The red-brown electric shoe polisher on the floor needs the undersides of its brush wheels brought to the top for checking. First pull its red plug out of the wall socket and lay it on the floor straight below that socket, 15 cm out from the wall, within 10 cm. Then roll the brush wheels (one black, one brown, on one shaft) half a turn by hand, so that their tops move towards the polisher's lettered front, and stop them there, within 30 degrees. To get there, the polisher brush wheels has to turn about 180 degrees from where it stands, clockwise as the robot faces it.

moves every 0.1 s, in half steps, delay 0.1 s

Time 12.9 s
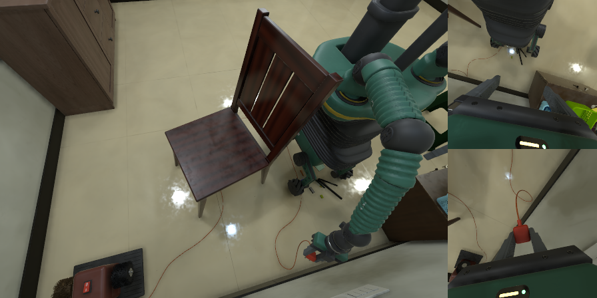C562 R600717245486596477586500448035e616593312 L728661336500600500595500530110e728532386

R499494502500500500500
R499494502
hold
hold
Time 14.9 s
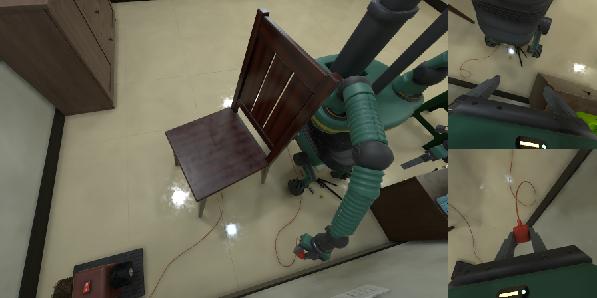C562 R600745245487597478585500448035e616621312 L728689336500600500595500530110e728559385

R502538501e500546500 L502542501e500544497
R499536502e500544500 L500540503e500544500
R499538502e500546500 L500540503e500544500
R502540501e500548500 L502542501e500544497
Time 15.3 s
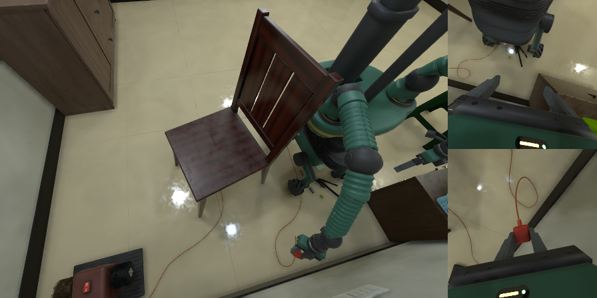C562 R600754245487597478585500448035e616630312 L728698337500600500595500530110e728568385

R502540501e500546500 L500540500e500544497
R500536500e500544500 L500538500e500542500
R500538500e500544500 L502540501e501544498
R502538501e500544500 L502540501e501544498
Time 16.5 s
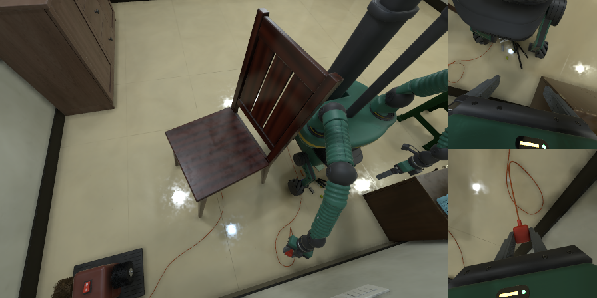C562 R600782245487597478585500448035e616657312 L728726336500600500595500530110e728596385

R502538501e500546500 L499540502e500544497
R502540501e500546500 L500542500e500544497
R500540500e500546500 L500540500e500544497
R500538500e500544500 L502540501e501542498
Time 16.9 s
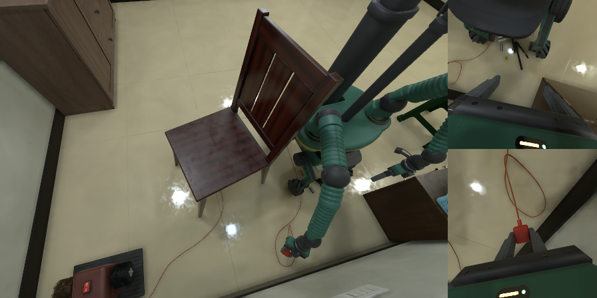C562 R600792245487597478585500448035e616667312 L728736336500600500595500530110e728605385

R500536500e500542500 L502538501e501542498
R500534500e500540500 L502538501e500542500
R500536500e500542500 L500538500e500542500
R500540503e500544500 L499540502e500544497
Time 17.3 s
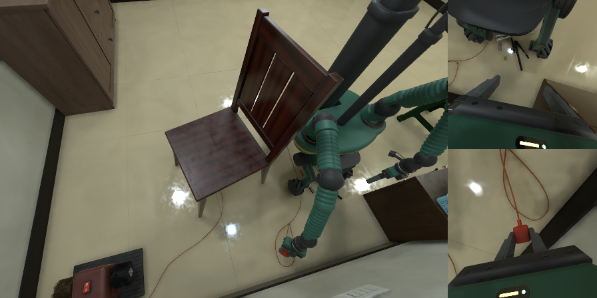C562 R600800245487597478585500448035e616676312 L728744336500600500595500530110e728614385

R500538503e500544500 L500538503e498542499
R500536500e500542500 L502538501e500542500
R500536500e500544500 L500540500e501544498
R500536500e500544500 L500540500e500544500
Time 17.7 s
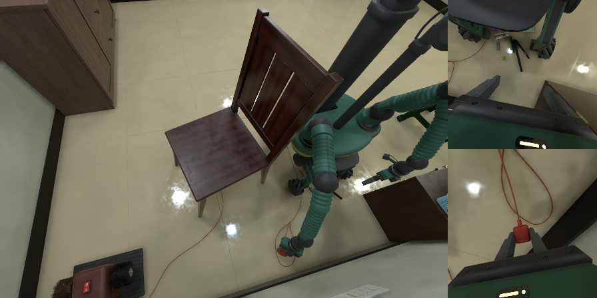C562 R600809245487597478585500448035e616685312 L728753337500600500595500530110e728623385

R500532500e500540500 L502534501e499542504
R500526500e499534502 L502528501e499538507
R500520500e500528500 L499522502e500530503
R500512500e500520500 L499514502e500520500
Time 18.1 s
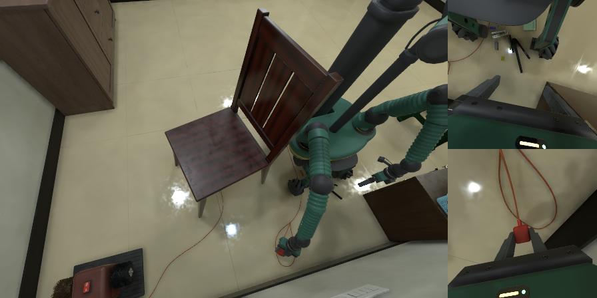C562 R600816245487597478585500448035e616692312 L728760337500600500595500530110e728631386

R500506500 L500508500e500512497
hold
hold
R502500501
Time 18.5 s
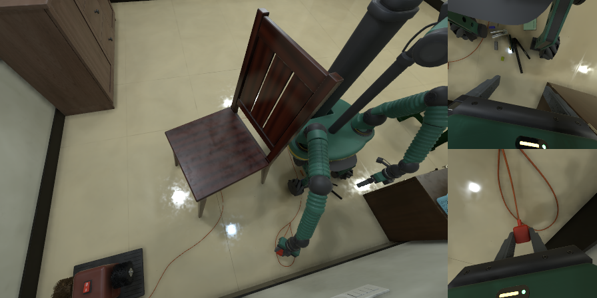C562 R600817245487597478585500448035e615693312 L728761336500600500595500530110e728632386

R502518501
R500536500
R500542500
R500534500
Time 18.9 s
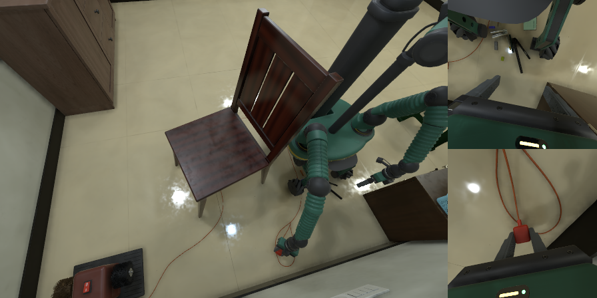C562 R600824245487597478585500448035e616699312 L728761337500600500595500530110e728632386

R500526500
R500518500
R500510500
hold
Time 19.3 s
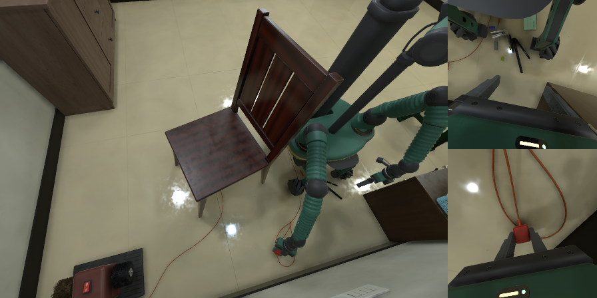C562 R600828245486596478585500448035e616703311 L728761337500600500595500530110e728632386

hold
hold
R503504502501500498523
hold
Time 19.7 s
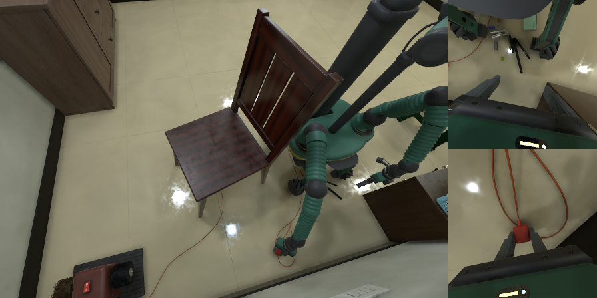C562 R600828245486597478585501448038e616704311 L728761337500600500595500530110e728632386

hold
hold
R500494500 L502498501
hold
R502482504
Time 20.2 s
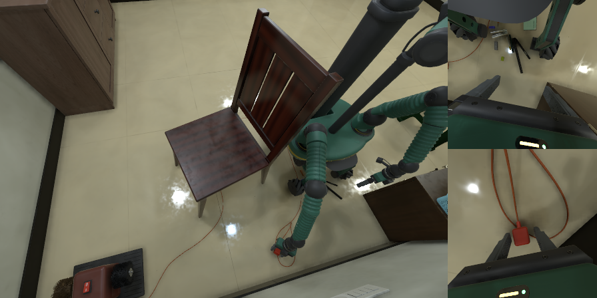C562 R600829245487597479585500448058e616704311 L728761337500600500595500530110e728632386

R505460509
R513436513
R523422516500498500500
R542418521502492497540
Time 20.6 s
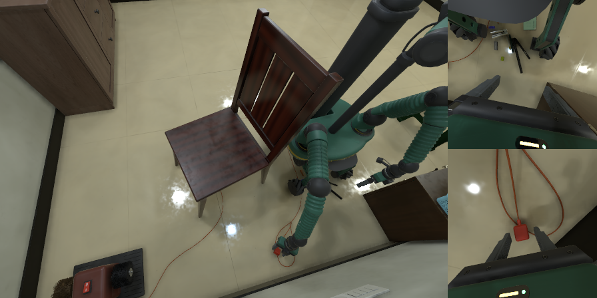C562 R602820247487597478585500448058e618691312 L728761337500600500595500530110e728632386

R565424524505488494540
R584430526506484492540
R592432525506482492531
R594434526508482493500
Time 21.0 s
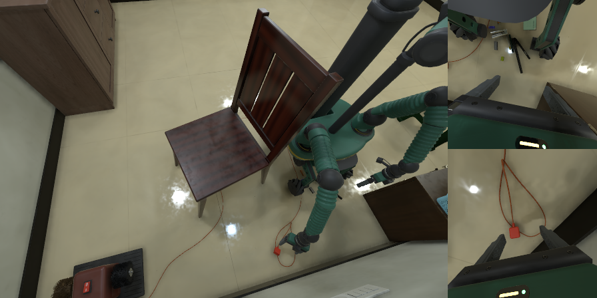C562 R616804252493598480590498456101e622675316 L728761337500600500595500530110e728632386

R592434530508480493500
R589434536508480493500e508450525
R586436543508478493500
R583438551508478496500
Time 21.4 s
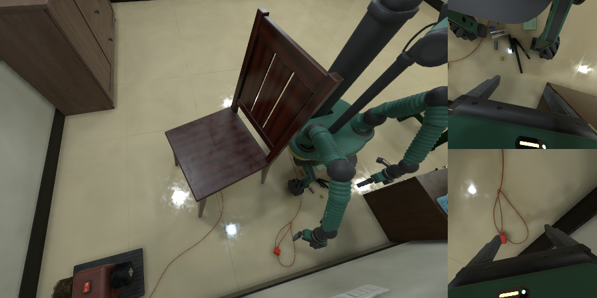C562 R635791259499599484595496470110e625663321 L728761337500600500595500530110e728632386

R579438558508476496500
R575438563508476496500
R574440564507474498500
R572442570508474499500
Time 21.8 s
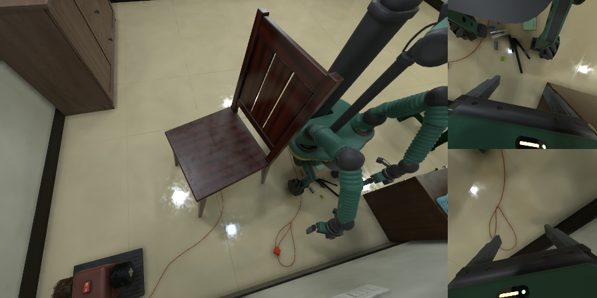C562 R652778271504599489599495486110e630652330 L728761337500600500595500530110e728632386

R564444577509474502500
R556446583509472502500
R549448590508470503500
R542450595509470505500
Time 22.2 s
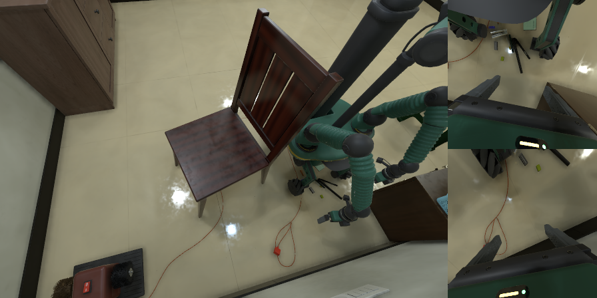C562 R664767288504600494600496506110e633642340 L728761337500600500595500530110e728632386

R539452595508470506500
R532460585506474505500
R526468567506478505500
R516480544506486502500
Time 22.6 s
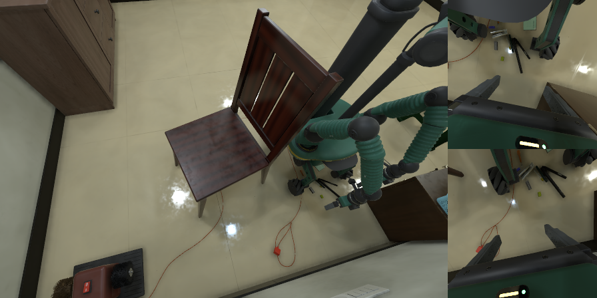C562 R671758306501600498597500526110e636635352 L728761337500600500595500530110e728632386

R508490519
R501496506
hold
hold
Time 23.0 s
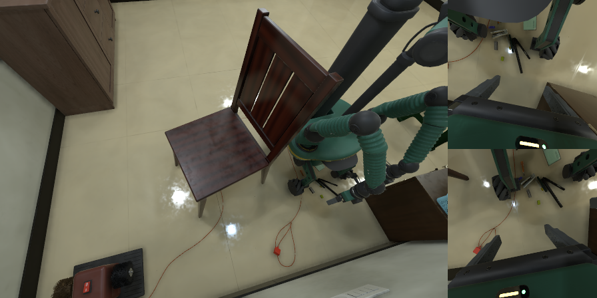C562 R673757310500600501595500530110e636634353 L728761337500600500595500530110e728632386

E495500
E478500
E453500
E425500
E397500
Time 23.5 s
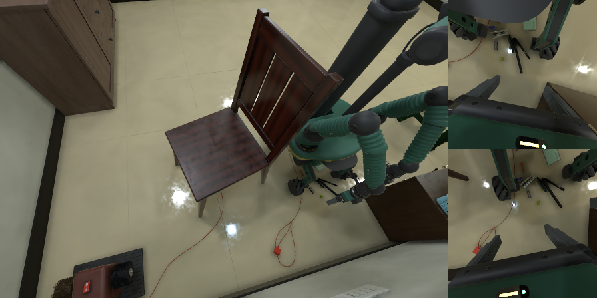C562 R673757310500600501595500530110e636634353 L728761337500600500595500530110e728632386

E374500
E355500
E342500
E335499
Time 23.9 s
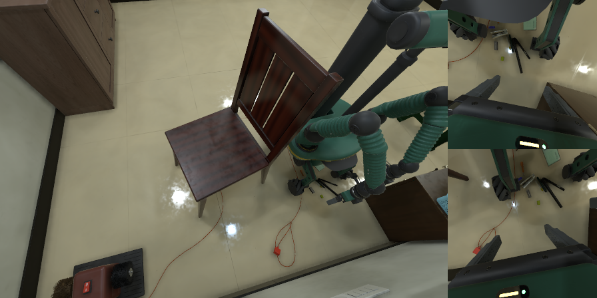C562 R673757310500600501595500530110e636634353 L728761337500600500595500530110e728632386

E336499
E343500
E356500
E376500
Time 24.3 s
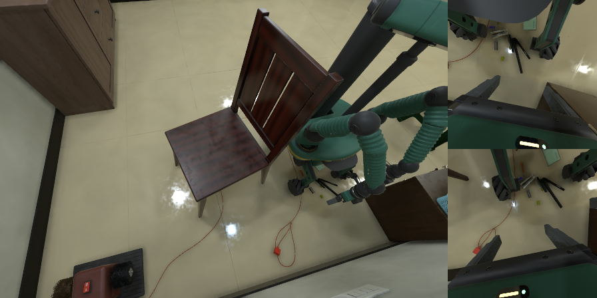C562 R673757310500600501595500530110e636634353 L728761337500600500595500530110e728632386

E400500
E429500
E459500
hold
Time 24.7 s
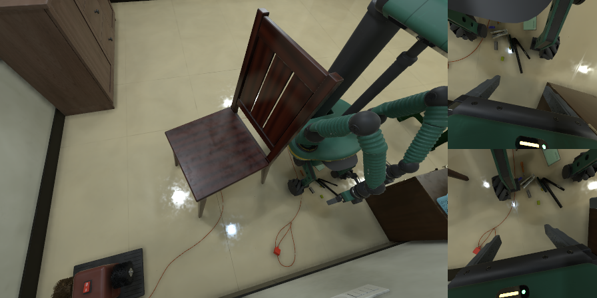C562 R673757310500600501595500530110e636634353 L728761337500600500595500530110e728632386

hold
hold
hold
hold
hold
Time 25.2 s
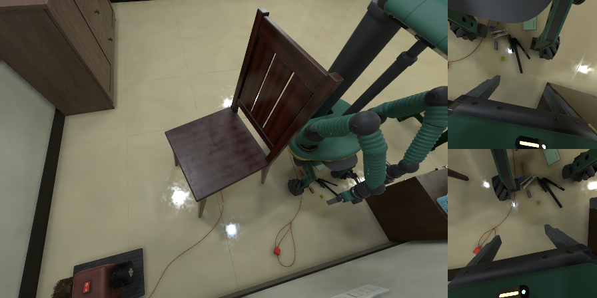C562 R673757310500600501595500530110e636634353 L728761337500600500595500530110e728632386

hold
B496501499
B490501497
B482502495
B475503493
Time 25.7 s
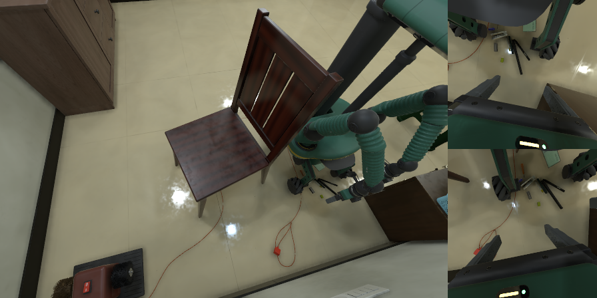C562 R671757315500600501596500529110e635634357 L727761340500600500596500529110e727632390

B468503491
B462504489
B456505487
B451506486
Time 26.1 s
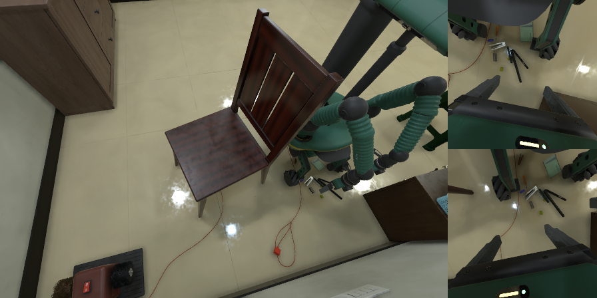C562 R665757331500600501597499526110e630634375 L721761355500600500597500526110e723632405

B446506485
B442507483
B438508482
B435508481
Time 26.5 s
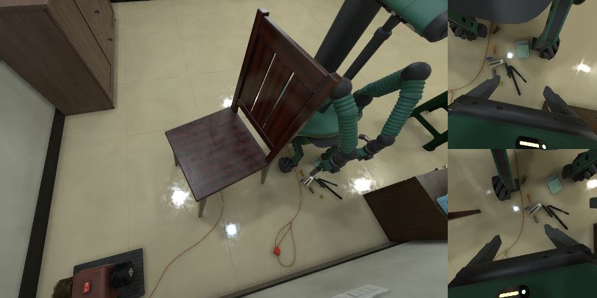C562 R656757358500600501598499521110e623634403 L713761378500600500598500521110e718632428

B433508480
B431508480
B430509480
B431509480
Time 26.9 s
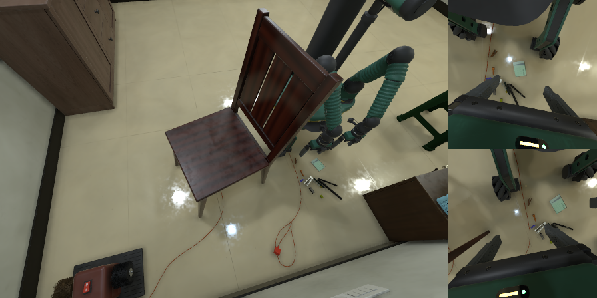C562 R647757390501600501599499515110e617634437 L706761407500600500599500515110e713632456

B432508480
B434508481
B436508482
B439507482
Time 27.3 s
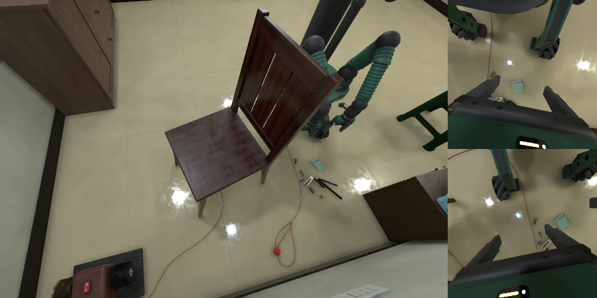C562 R640757421501600501600499509110e614634470 L700761435500600500600500509110e711632483

B442507483
B447506485
B453506486
B458505488
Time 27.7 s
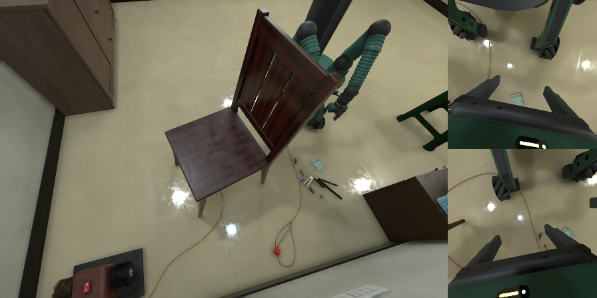C562 R636757449501600500600499503110e612634497 L696761460500600500600500504110e709632505

B464504490
B470503491
B477502493
B484502496
